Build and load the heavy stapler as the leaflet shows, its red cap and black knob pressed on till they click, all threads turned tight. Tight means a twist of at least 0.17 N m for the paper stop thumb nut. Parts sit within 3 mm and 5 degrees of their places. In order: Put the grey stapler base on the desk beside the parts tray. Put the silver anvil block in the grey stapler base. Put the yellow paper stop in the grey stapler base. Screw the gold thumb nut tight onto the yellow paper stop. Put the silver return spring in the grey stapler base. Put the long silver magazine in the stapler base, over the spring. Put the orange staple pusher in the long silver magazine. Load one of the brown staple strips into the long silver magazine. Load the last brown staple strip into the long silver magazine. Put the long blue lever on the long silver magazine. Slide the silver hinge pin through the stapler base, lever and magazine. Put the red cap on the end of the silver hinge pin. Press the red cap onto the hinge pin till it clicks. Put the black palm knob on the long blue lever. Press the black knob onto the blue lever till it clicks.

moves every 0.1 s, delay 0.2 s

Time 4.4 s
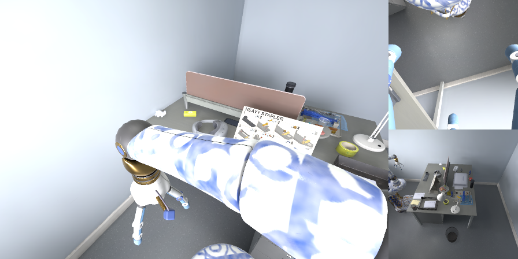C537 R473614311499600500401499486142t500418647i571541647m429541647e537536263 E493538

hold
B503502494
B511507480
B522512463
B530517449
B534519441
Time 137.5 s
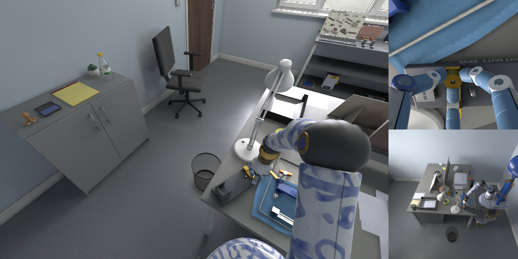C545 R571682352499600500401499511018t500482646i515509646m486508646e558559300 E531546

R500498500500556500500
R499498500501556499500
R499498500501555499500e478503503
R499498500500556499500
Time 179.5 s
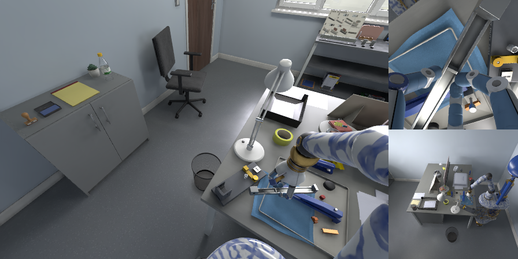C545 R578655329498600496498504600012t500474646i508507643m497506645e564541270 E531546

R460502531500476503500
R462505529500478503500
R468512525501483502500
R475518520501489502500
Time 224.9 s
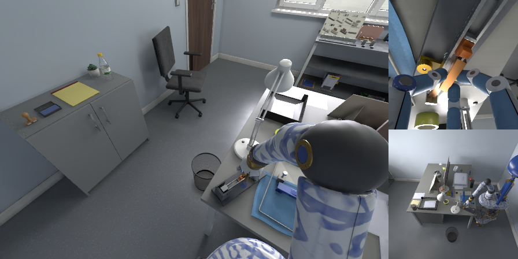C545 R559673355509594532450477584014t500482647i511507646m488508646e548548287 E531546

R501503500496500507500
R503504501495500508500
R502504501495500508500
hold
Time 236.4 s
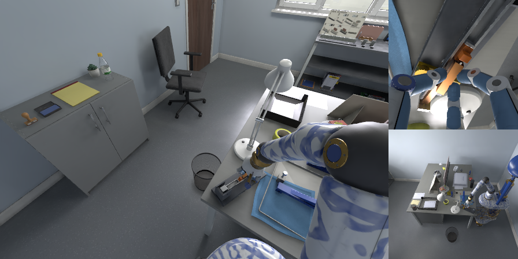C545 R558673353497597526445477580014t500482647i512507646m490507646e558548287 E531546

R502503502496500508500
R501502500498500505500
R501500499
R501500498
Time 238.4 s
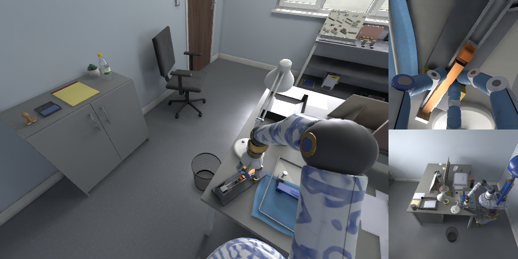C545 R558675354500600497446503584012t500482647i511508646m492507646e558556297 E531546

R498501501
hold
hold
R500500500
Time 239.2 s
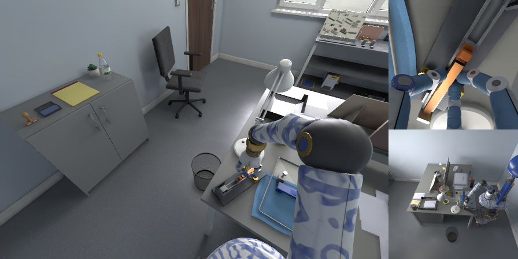C545 R558675355501600496446504584012t500482647i511507646m492507646e557557298 E531546

Rt500499500i499500500m501500500
Ri501501500m499501500
Rt500499500i502501500m498501500
Rt500498500i503501500m497501500
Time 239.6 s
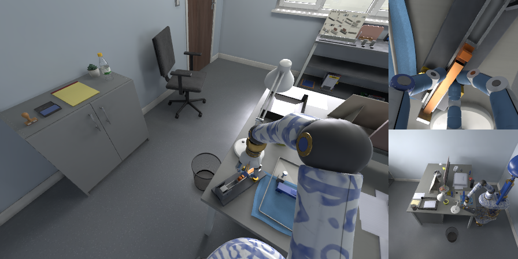C545 R558675355501600496446504584013t500481647i510508646m492507646e557557298 E531546

Rt500497500i504501500m496502500
Rt500495500i506503501m490505501
Rt500498500i506503501m489505501
Rt500500499i505502501m490503501
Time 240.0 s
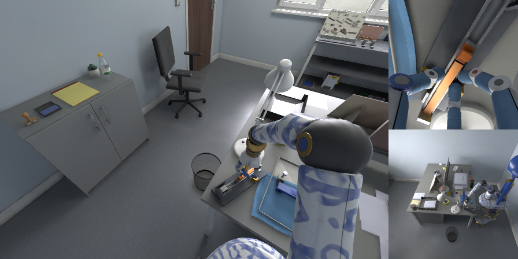C545 R558675355501600496446504584018t500478647i514509645m489509645e557557298 E531546

Ri504502501m493502501
R500497500t500501500m499500501
R500491500i501500500m501499500
R500485500
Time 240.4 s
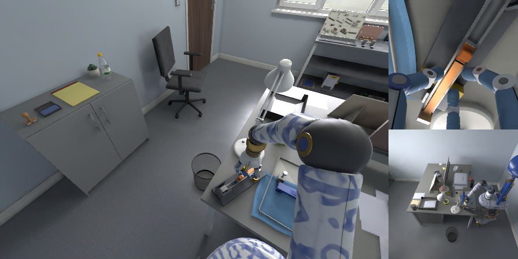C545 R558675355501600496446504584031t500477646i519512647m479512646e557556297 E531546

R500479500
R500475500
R500472500
R500477500
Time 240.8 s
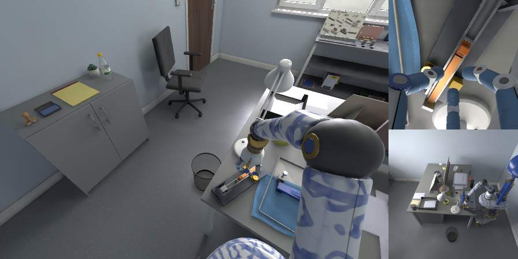C545 R558668355501600496446503584030t500477647i519511646m480511646e557554295 E531546

R500488500
hold
hold
hold
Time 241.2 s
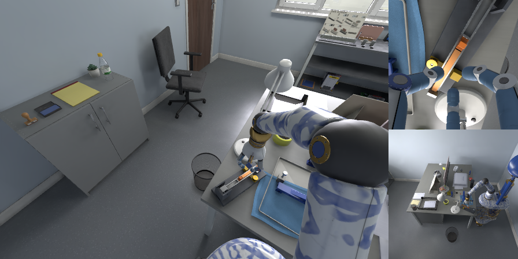C545 R558660355501600496446504584029t500477647i519511646m480511646e556550290 E531546

R508500496500515499500t500495500i505503500m495503500
R515500493500530499500t500490500i509505500m492505500
R517500491501535499500t500491500
R517501491501535498500
R517500491501535498500
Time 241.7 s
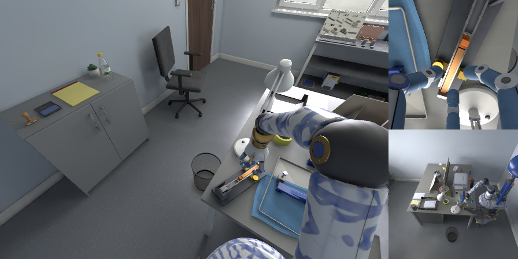C545 R561660353501600496465504594037t500473647i523513646m477513646e556550290 E531546

R517500492501535499500
R517500491500535499500
R517500491500535499500
R517500492501535498500
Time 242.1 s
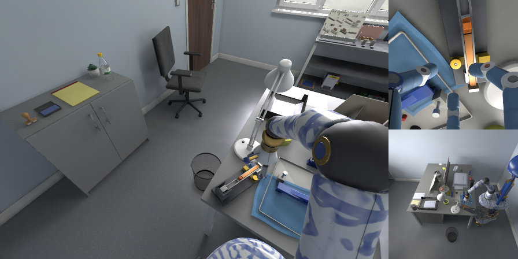C545 R569661349500600497525503597049t500468647i528516646m472516646e555549288 E531546

R517500491501535498500
R517500491501535499500
R517500492500535499500
R517500492500534499500
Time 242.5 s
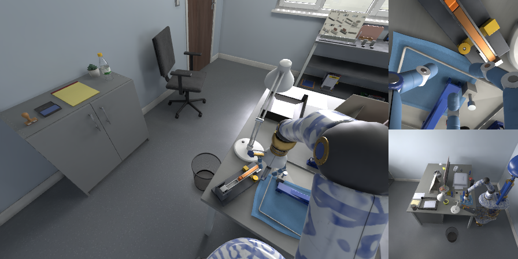C545 R576661346500600497566502575049t500468647i528516646m472516646e555548287 E531546

R517500491501535499500
R517500491501535498500
R517500491500535498500
R516500492500535499500
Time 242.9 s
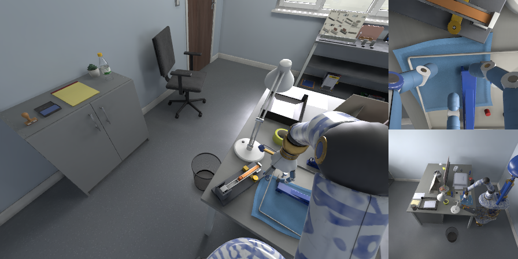C545 R584661343500600498595501531049t500468647i528516646m472516646e555548287 E531546

R517500491501535499500
R517500491501534499500
R517500491500534499500
R517501492500535499500e497504506
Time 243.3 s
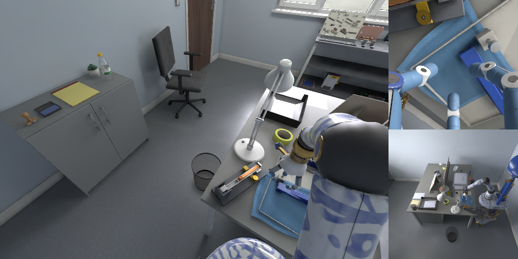C545 R591661339500600498598499478049t500468647i528516646m472516646e555548287 E531546

R516500493500533499500e497504506
R510500495500520499500e498502503
hold
R500500500500501500500
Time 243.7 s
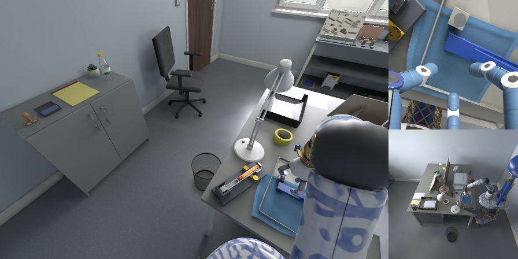C545 R599661336500600498574499433049t500468647i528516646m472516646e555549289 E531546

hold
R501500499500502500500
R507499496501514500500
R514500493501528499500
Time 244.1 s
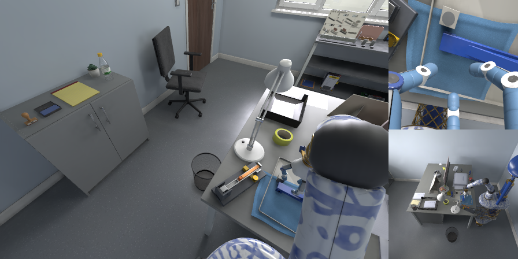C545 R600661335500600498570499428049t500468647i528516646m472516646e554550289 E531546

R517500491500534499500
R517500492500535499500
R517501492501535499500
R518501491501535499500
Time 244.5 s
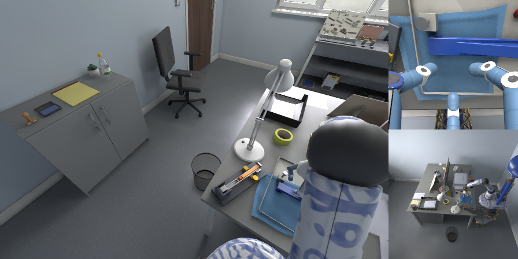C545 R605661333500600499541499409049t500468647i528516646m472516646e555550291 E531546

R518501490500535500500
R519502491500535500500
R521503490500535499500
R522505489500533499500
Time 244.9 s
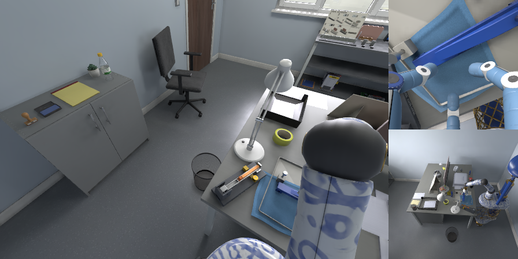C545 R613662329500600500489499401049t500468647i528516646m472516646e556553294 E531546

R520510489500522500500
R518513491500510500500
R511508495
R503503498
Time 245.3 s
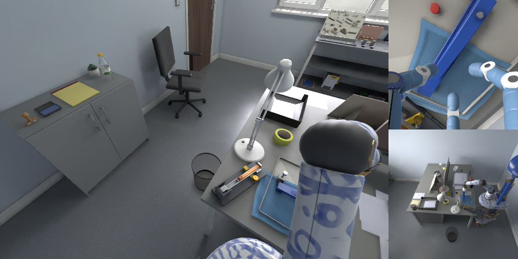C545 R622665325499600499447499415049t500468647i528516646m472516646e559558298 E531546

R499500500501500499500
hold
R500499500500500500500
hold
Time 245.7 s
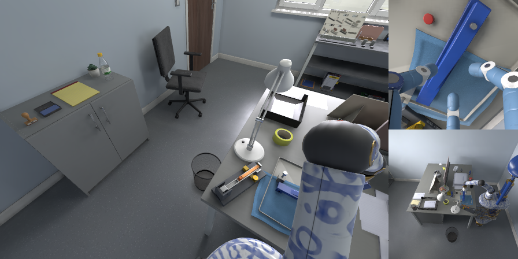C545 R624667324500600500444500417049t500468647i528516646m472516646e561559299 E531546

hold
R501511501
R502521501500499500500
R502524501
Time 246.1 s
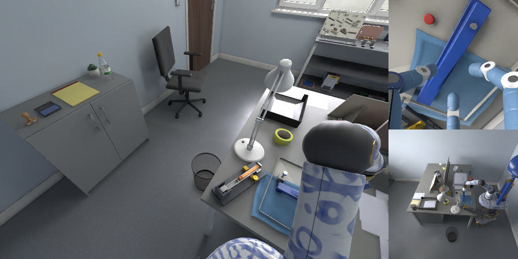C545 R625667324500600500444500417049t500468647i528516646m472516646e561559299 E531546

R501522500
R500518500
R500513500
R500507500
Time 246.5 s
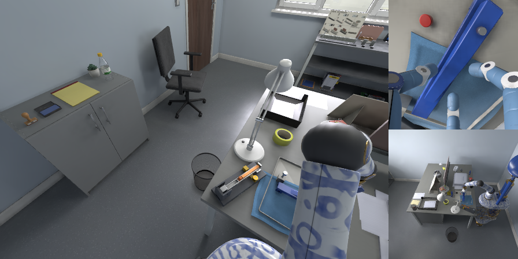C545 R625676324500600500445500417049t500468647i528516646m472516646e564564303 E531546

hold
hold
hold
Rt500506500i495497500m504497500
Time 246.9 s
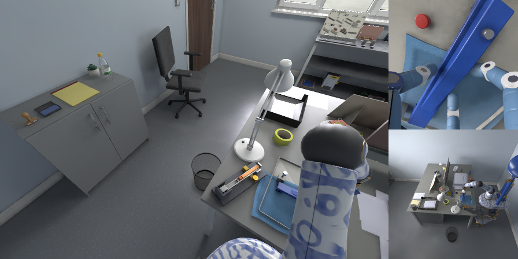C545 R625680324500600500445500417049t500468647i528516646m472516646e566565304 E531546

Rt500512500i491495500m509494500
Rt500509500i492496500m507496500
Rt500505498i493496498m507496498
Rt500509495i488492494m512493494
Rt500515492i482488490m518488490
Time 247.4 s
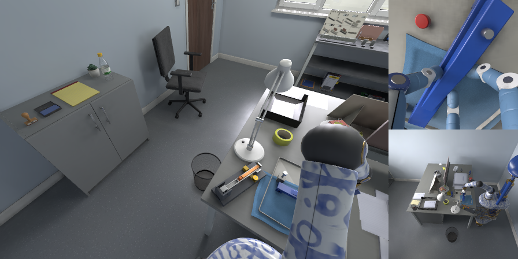C545 R625680324500600500445500417035t500476647i522513647m478513647e566565304 E531546

Rt500517492
Rt500519492i489488493m511488494
Rt500520491i495488496m505488496
Rt500518492i497488496
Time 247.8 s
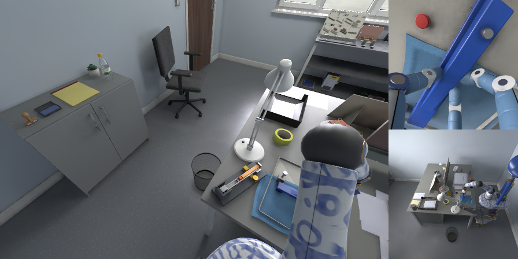C545 R625680324500600500445500417021t500476646i511511642m489511642e566565304 E531546

Ri497487496m503487496
R500495500
R500487500i498486496m502486496
R500478500t500518492i490490493m510490493
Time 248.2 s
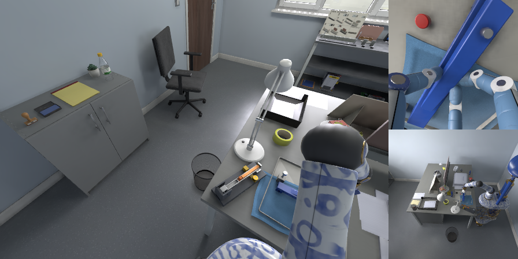C545 R625680324500600500445500417020t500476646i511511643m489511643e566565304 E531546

R499469500
R500464500
R500462500
R500470499i494490495m506490495
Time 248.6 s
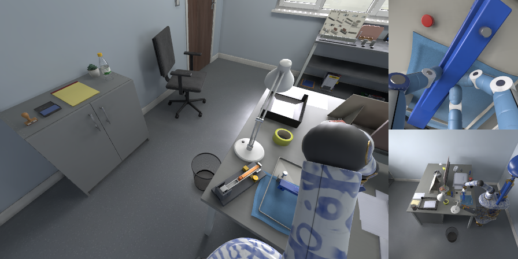C545 R625672324500600500445500417018t500476646i509510642m491510642e563561301 E531546

R500485500
hold
R500500500
hold
